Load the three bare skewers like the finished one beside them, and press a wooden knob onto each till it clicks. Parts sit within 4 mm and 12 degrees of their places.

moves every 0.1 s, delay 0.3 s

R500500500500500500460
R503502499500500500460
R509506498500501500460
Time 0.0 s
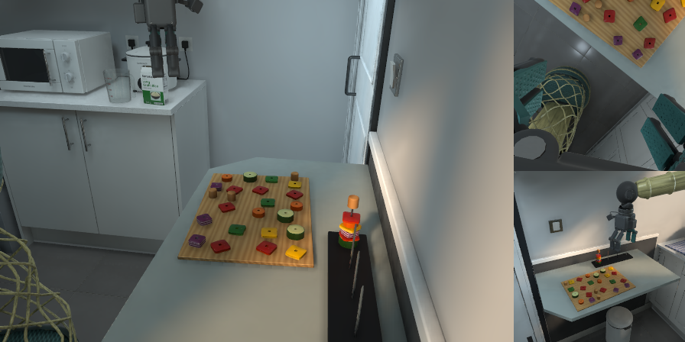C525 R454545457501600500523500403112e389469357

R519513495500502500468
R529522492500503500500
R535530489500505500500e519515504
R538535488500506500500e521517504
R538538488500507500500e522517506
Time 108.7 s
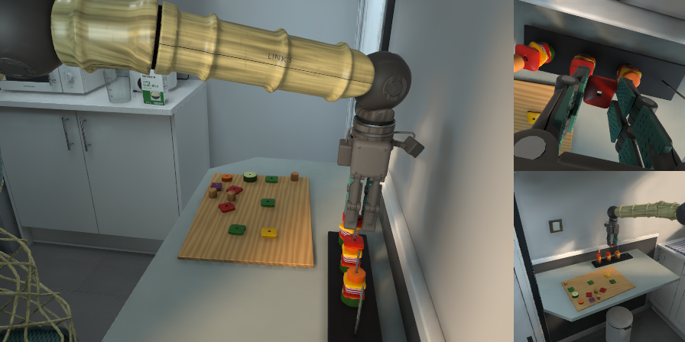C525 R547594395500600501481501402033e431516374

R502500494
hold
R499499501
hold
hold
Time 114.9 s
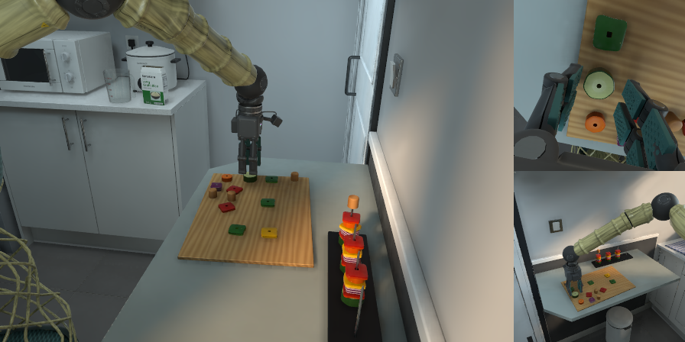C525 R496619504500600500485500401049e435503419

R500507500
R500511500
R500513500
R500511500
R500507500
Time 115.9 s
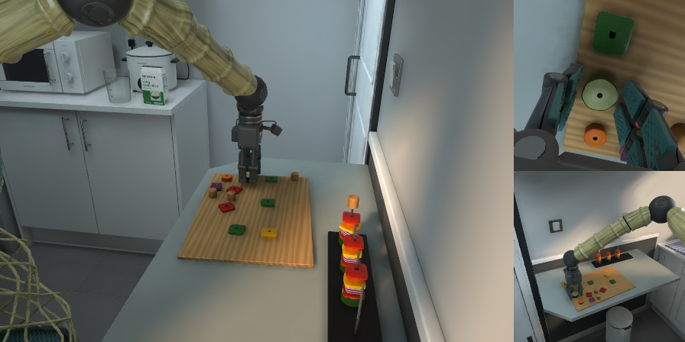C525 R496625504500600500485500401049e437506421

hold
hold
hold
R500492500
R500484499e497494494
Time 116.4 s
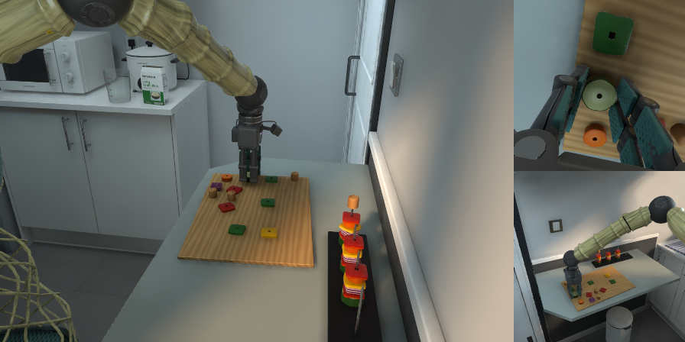C525 R496625504500600500485500401036e437506420

R502476494e495490489
R504472485e494487484
R509472472e493488475
R514475459e492491467
R516481452e492494464
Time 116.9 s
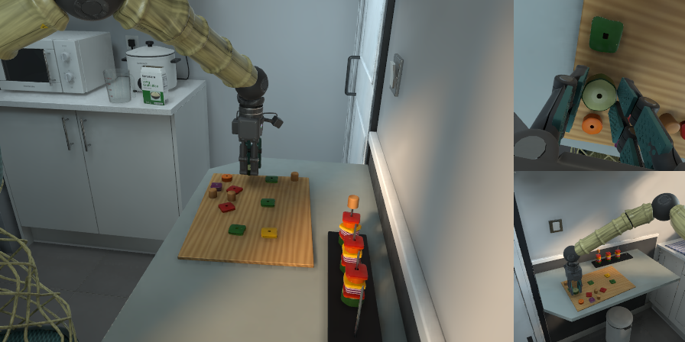C525 R497618502500600500485500401036e435503418

R518483450e492496464
R518486450e493499466
R518488450e492500467
R518489450e492501469
R518489449e492503470
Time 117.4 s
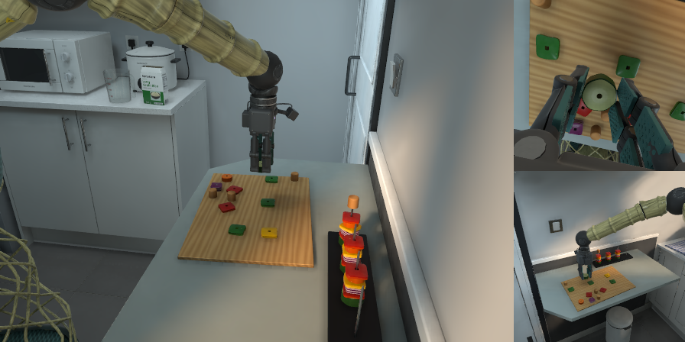C525 R505607481500600501485501401036e431498400

R517491448e492504470
R517492448e492505472
R518493449e493506475
R518493449e493507477
R518493449e494507479
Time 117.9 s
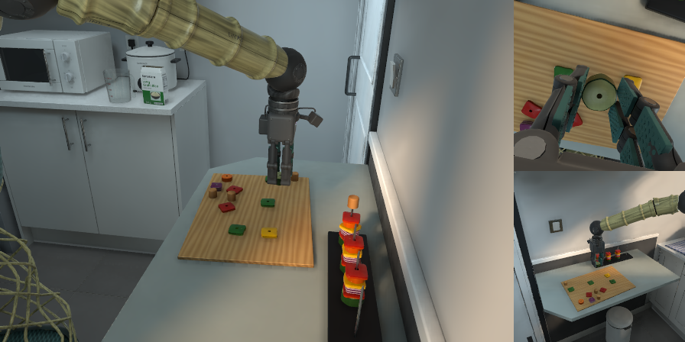C525 R516600450500600500485500401036e427500383

R518494448e494508480
R518495449e495509482
R518496449e496510484
R518496449e497510487
R518496449e497512488
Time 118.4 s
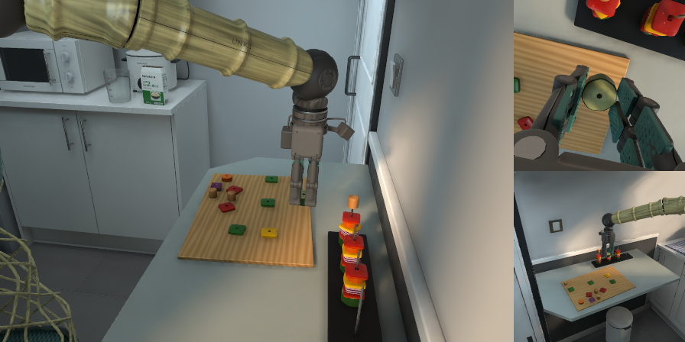C525 R525597424499600500485500401036e424504370

R518496448
R517497449500500499500
R517498450
R518498450e505517497
R518498452e507519500
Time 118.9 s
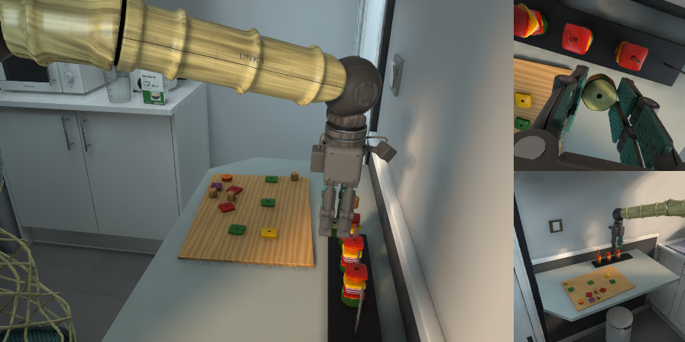C525 R536595392499600501485500401036e423511362

R516499456e508518504
R511499469e507514505
R506499482
R503498493
hold
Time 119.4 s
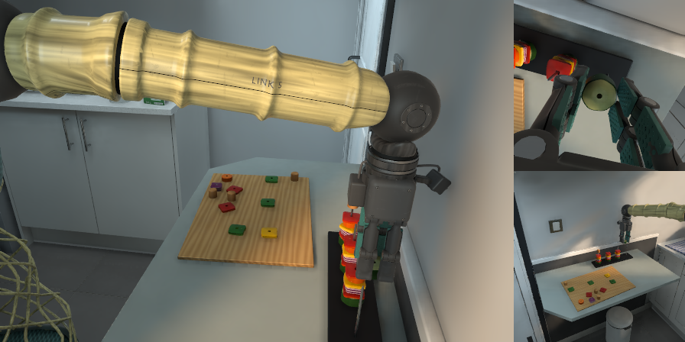C525 R546595366499600501485501401036e426520362

hold
R499499501
hold
R495499501
R491500502
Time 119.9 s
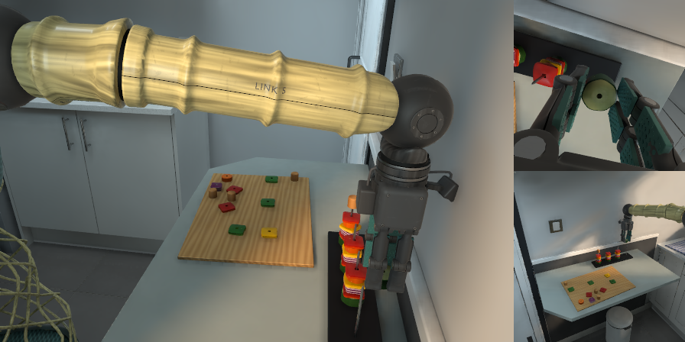C525 R547595362500600500485500401036e427522363

R488500502
R487500503
R490502503
R494504502
R498505501
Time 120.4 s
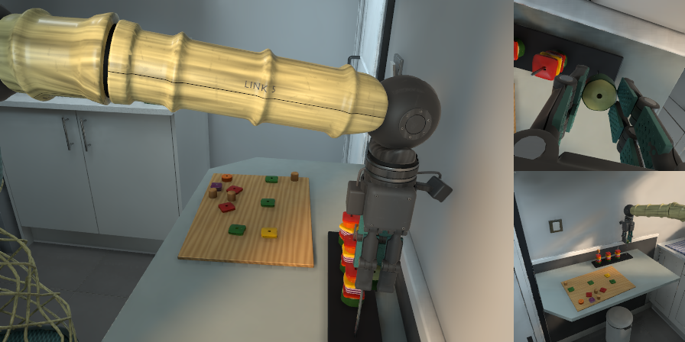C525 R544595362500600500485500401036e425520359

R500507501
R500510501
R499514501
R499524501
R499534501e504516498
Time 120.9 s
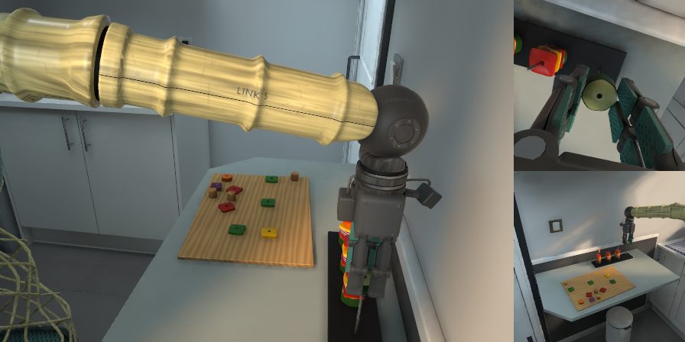C525 R541599363500600500485500401036e423519356

R500540501e505520498
R500538500e505519499
R499528500
R499516501
R499508501
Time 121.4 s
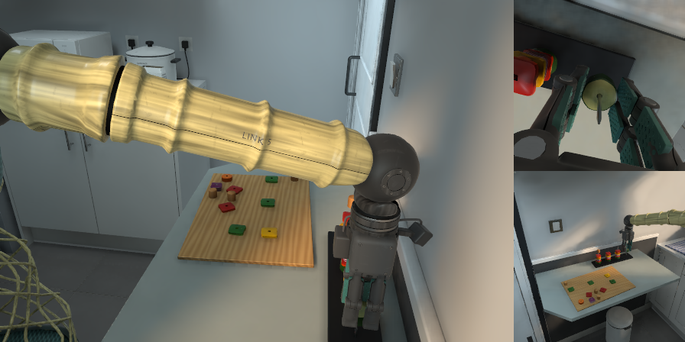C525 R541615363500600500485500401036e425526356

R499506501
R499504500
hold
hold
R500498501
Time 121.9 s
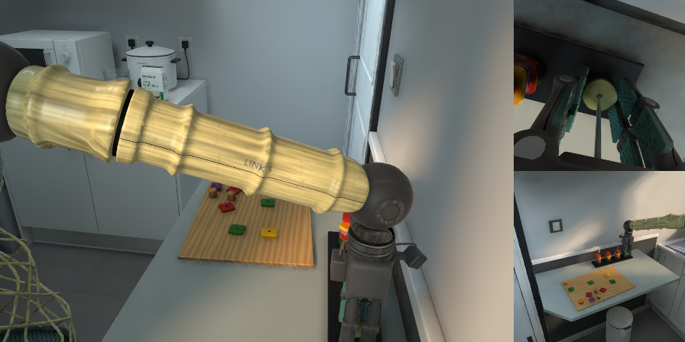C525 R541624363500600500485500401036e426531357

R500498501500500500513
hold
hold
hold
hold
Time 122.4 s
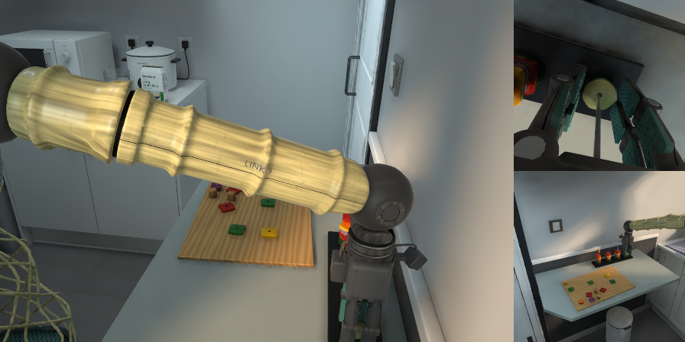C525 R541624363500600500485500401041e426531357

hold
R499492501
R499483501
R499469501
R499458501
R498450504e493479498
R495451508499500500497e491478497
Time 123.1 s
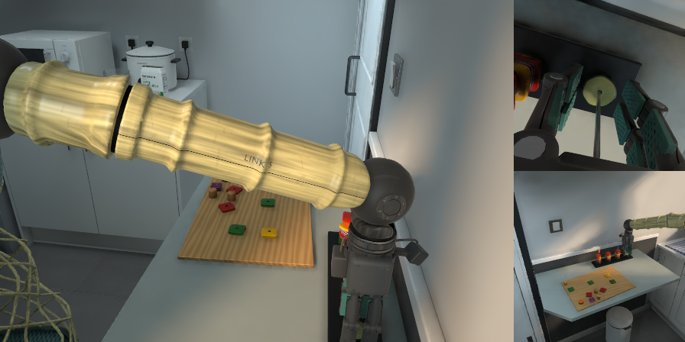C525 R541620363500600501485501401049e426529356

R490458518499503500500
R484468529500506500500
R478478540500509501500
R474488545500512501500e488479496
R473497548500513501500
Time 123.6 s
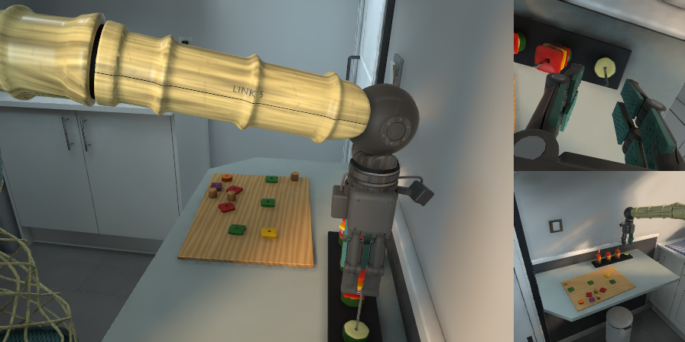C525 R539597367501600500483500401046e421516355

R472503548501514501500
R472506548501513500500e494484503
R473508548500513500500e496487505
R473511547500513501500e500488509
R474513547501514501500e501487512
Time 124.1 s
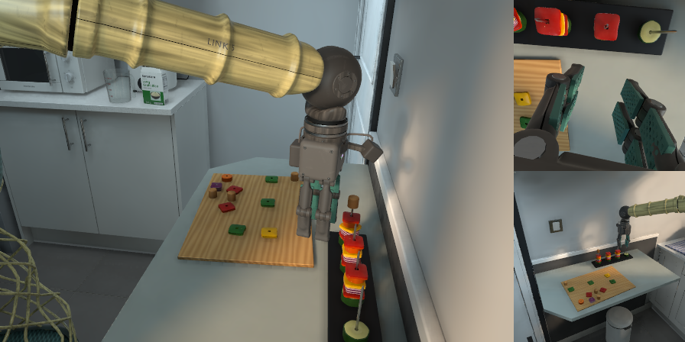C525 R527591388500600499465500406046e414504354

R474515547501514501500e503489514
R474515547500513500500e504489517
R474516545500513500500e505489519
R474517545501513501500e506490521
R474519545501513501500e508491524
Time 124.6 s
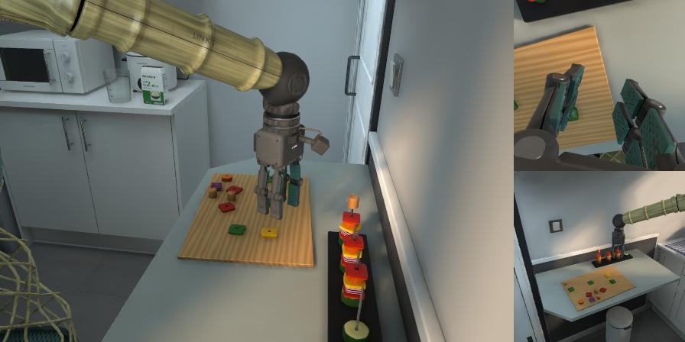C525 R510598416500600500440500420046e414496359

R474520545500513500500e509491527
R475520544500513500500e509491529
R475520544501513500500e510493531
R477519541501511500500e509494531
R479518536500509500500e509496530
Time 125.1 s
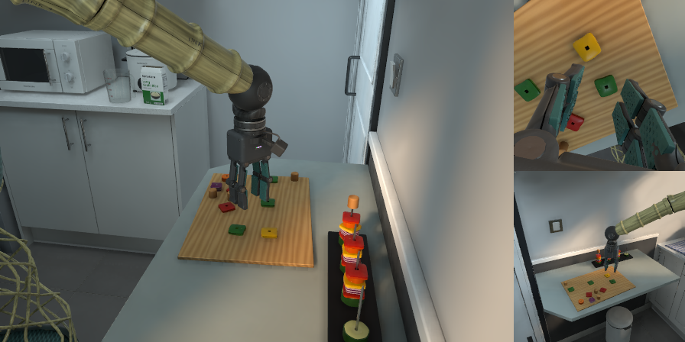C525 R496608440500600499422500438046e417490372

R484514527500506500500
R490508517
R496503507
hold
R500500500
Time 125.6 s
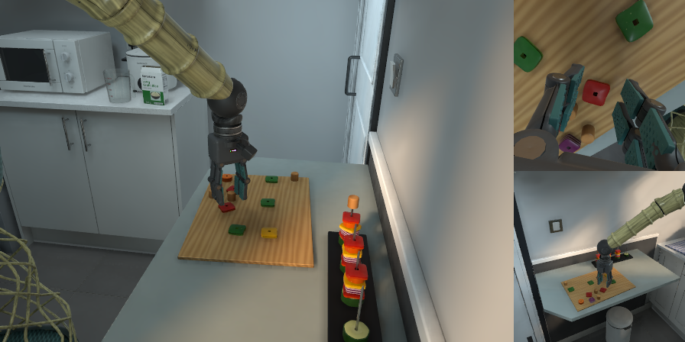C525 R484618461500600499411500454046e422487389

hold
R500500501
R500503501
R501507500500499500500
R501512500
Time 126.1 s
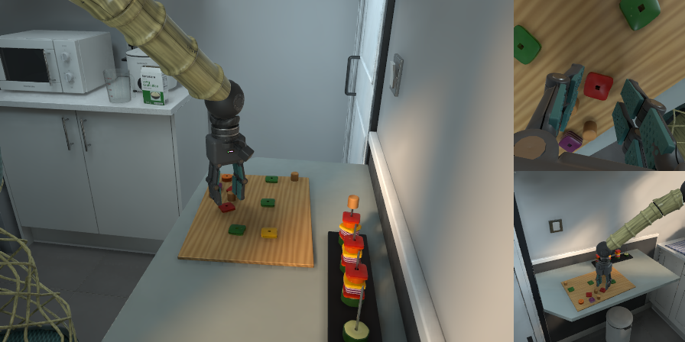C525 R483619463500600500411500454046e422487391

R500515501
R499513501e505509501
R499509500e504508499
R500504499e502503499
R500501500e501500500
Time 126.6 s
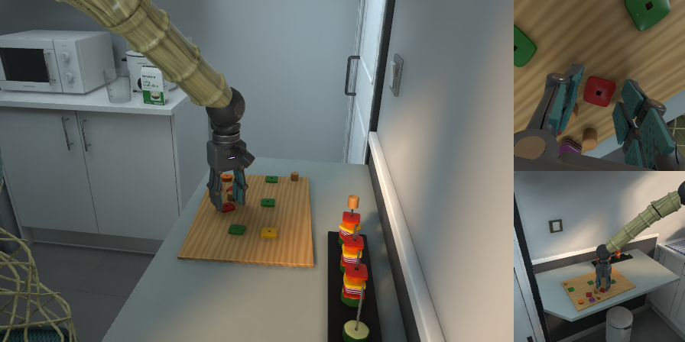C525 R484624463500600500412500453046e424489392

hold
R499500501500500500485
hold
R500499500
hold
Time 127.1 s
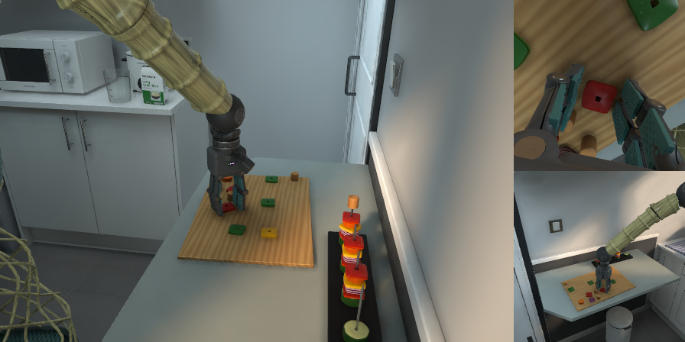C525 R484627463500600500412500453046e426491392

hold
hold
R500493500
R500485500
R502473497500499500500
R505465491500497500500e487489484
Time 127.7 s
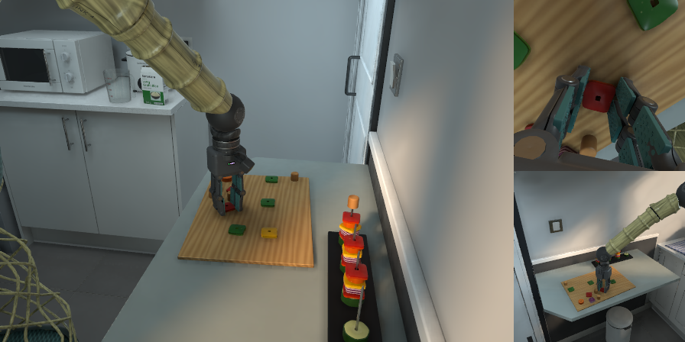C525 R484626463500600500412500453033e425491392

R513465479500494500500e487495474
R520470467500491501500e489502469
R525475461500489501500e491506468
R527481459500488500500e493510470
R527485458500487500500e495512472
